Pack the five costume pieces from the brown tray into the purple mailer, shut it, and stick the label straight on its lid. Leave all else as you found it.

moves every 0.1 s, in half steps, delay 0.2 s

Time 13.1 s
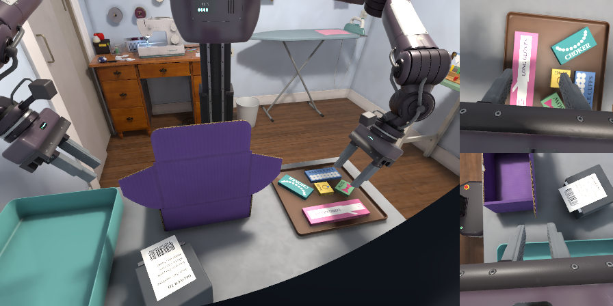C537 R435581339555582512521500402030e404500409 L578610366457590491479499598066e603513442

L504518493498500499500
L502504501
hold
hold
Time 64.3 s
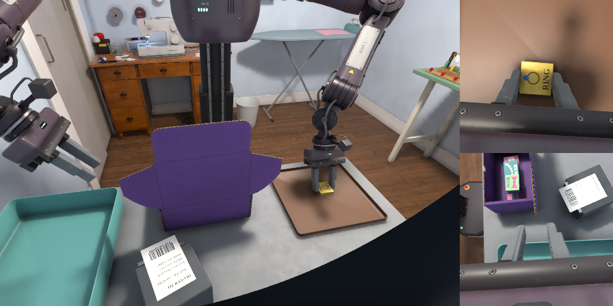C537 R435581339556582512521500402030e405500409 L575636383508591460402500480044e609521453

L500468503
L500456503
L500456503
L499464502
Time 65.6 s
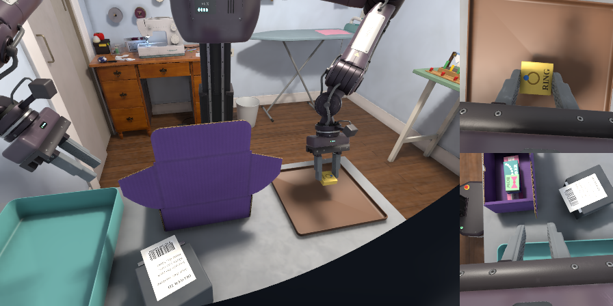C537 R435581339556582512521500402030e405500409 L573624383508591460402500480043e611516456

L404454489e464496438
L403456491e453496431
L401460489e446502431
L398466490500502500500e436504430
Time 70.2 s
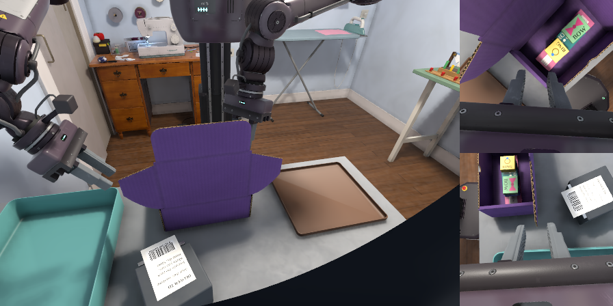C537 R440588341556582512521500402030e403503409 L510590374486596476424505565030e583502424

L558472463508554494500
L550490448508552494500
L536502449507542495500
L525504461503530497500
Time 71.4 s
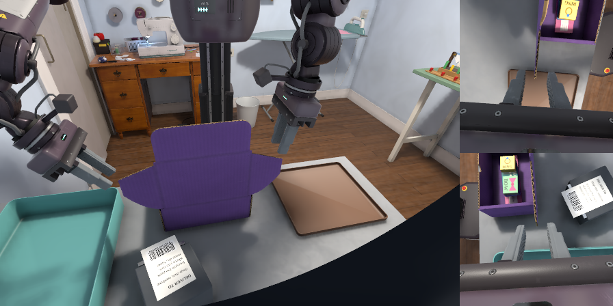C537 R440588341556582512521500402030e403503409 L529581361483598496479500598030e581493424

R502498504
hold
hold
hold
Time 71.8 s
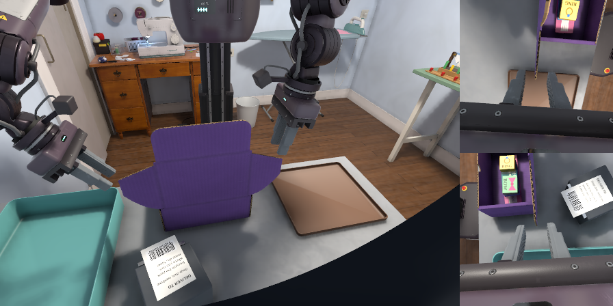C537 R440588340556582512521500402030e403503409 L529581360483598496479500598030e581493424

R512514508500498500500 L500508503
R521530510 L497520503500498500500
R528540511 L493534502
R531540510 L492542501
R528534511 L493540502
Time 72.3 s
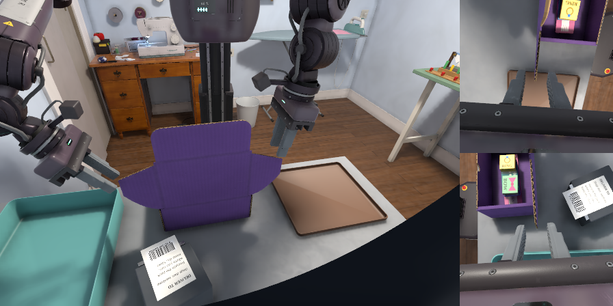C537 R442592341556582513522500403030e404505409 L528583360483598496478500598030e581495423

R521526510 L496530502
R512512508 L497516503498500499500
hold
hold
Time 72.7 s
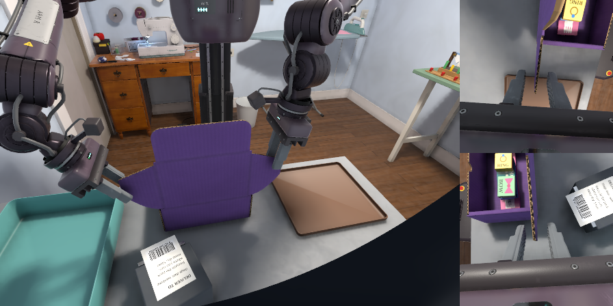C537 R448600342556582513522500403030e406510408 L527592360483598496478500598030e579499422

R500498506500500500470 L502500504500500500470
hold
hold
hold
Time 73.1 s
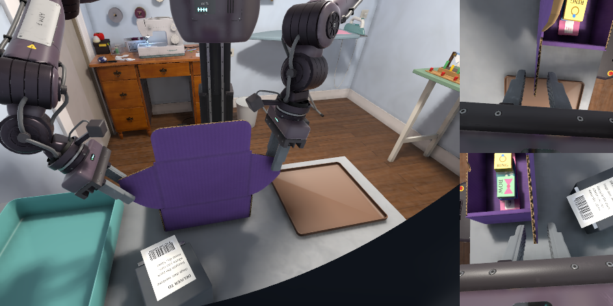C537 R448600342556582513522500403030e406510408 L527592360484599496478501598030e579499422

hold
hold
L502498504500498500500
R501498511500512500500 L499498507500488500500
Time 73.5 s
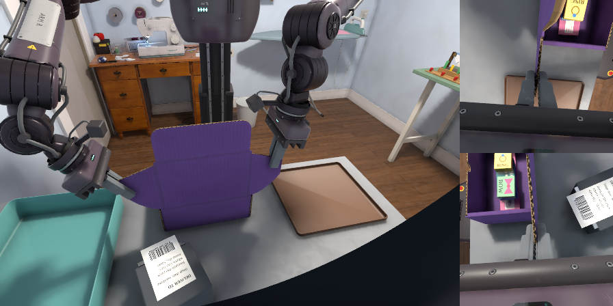C537 R448600342556582513522500403002e406510408 L527593360484599496478500598003e579499422

R499498517500524500500 L497498513499476502500
R498498524500530500500 L493498518499468502500
R499498526500536500500 L493498518499464502500
R501498524501538498500 L493498518499464502500
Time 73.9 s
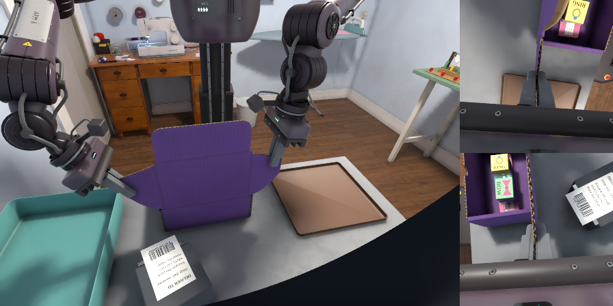C537 R448600343556582508514500401002e399510411 L526593361484599494469500595002e580500422

R503498524501536498500 L491498516500462500500
R506498521500536497500 L491498513499462502500
R507498522500538497500 L490498515499462502500
R509496523500538497500 L490498515500462500500
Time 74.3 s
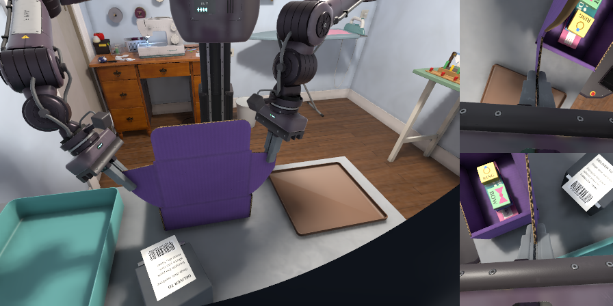C537 R448600348556582492486500401002e384513421 L525593365486599490445501583002e583502424

R510496522501536498500 L488498514502464501500
R512498520501534498500 L488500514502464501500e490502494
R513500519498536499500 L487500512500462500500
R513498519498536499500 L485498511500462500500
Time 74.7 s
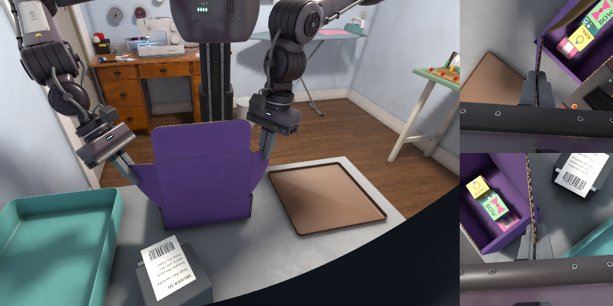C537 R449600352551582476458499409002e376515430 L522592367489598486423501564002e583504424

R513498519500536500500 L485500511499464502500
R516498519501536498500 L487500510500464500500
R517500517501536498500 L485498508500464500500
R518498513498536499500 L485498505499464502500
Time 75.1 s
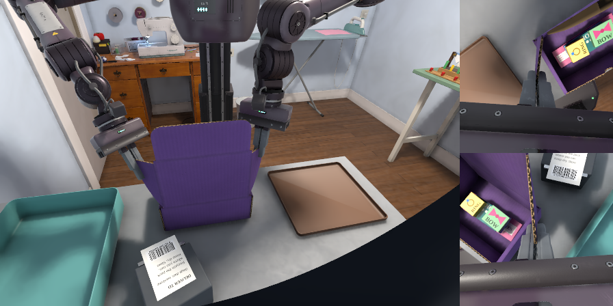C537 R451600356543582462434499425002e373517434 L519593369494598483408501540002e581505423

R520498514498536499500 L485500505499464502500
R520500514498536499500 L485500505499464502500e472500487
R520500514497534497500 L484500507497464500500e470488485
R518502516493534496500 L485502508493464499500e472490487
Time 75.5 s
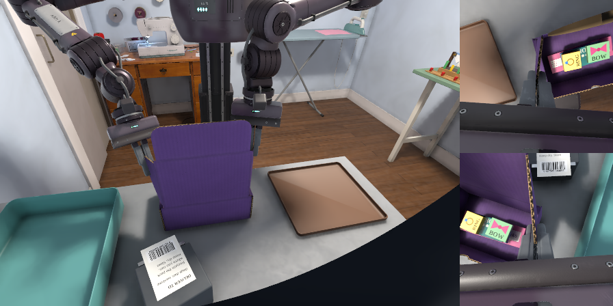C537 R455600359530582451416499446002e374519434 L515593370498598482401501513002e577506421

R517506517488532495500 L484504513487466500500e477490491
R516512519480526493500 L484510518479472497500e480488493
R512516520474518491500 L487514521471480497500e482498493
R506518518471508491500 L491516523470490495500
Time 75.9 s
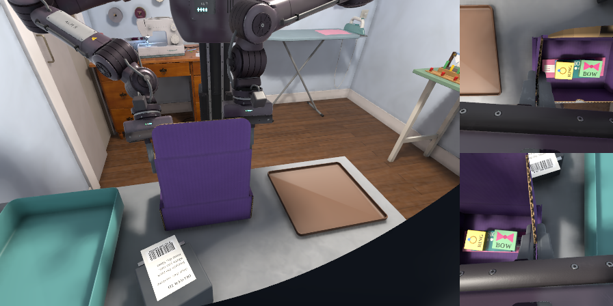C537 R458601361518578440404499471002e377523431 L512594371504597477401501486002e572504418

R501518517471502491500 L495516522471496494500
R500520516472500492500 L496518520471500494500
R500522513471498494500 L497522519470500493500
R499522510470498495500e529546493 L497522519470500493500
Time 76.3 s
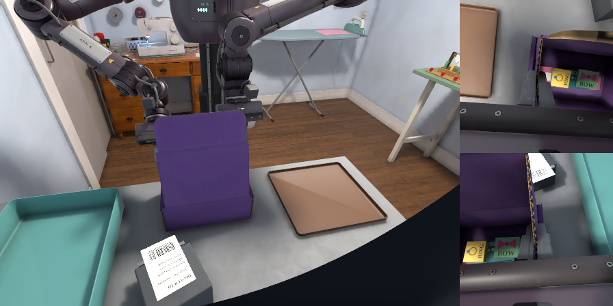C537 R459605364516563424402501480002e376527434 L509597376510590457403500476002e569504417

R501522511471498494500 L499520517471500494500
R500520513475500495500 L497518516474500494520
R499512510486500498500 L498510512485500495500
hold
